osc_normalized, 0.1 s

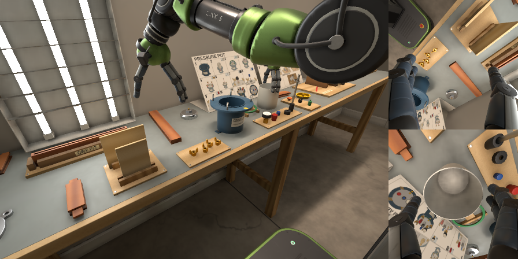R 562 -323 117, 0 0 -100, -87 50 0, 122, tips 0 -70 146, 12 69 147, -12 69 147. L 462 336 243, 0 0 -100, 74 67 0, 126, tips 0 75 145, 12 -74 147, -12 -74 147. Base. Camera -40 537 428, 73 -46 -50, -55 -83 -4

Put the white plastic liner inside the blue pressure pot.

[0.000, -0.002, -0.006, 0.000, 0.000, 0.000, -0.81, 0.000, 0.006, 0.000, 0.000, -0.006, 0.000, 0.000, -0.006, 0.000, 0.000, 0.000, 0.000, 0.000, 0.000, 0.000, -1.00, 0.000, 0.000, 0.000, 0.000, 0.000, 0.000, 0.000, 0.000, 0.000, 0.000, 0.000, 0.000]
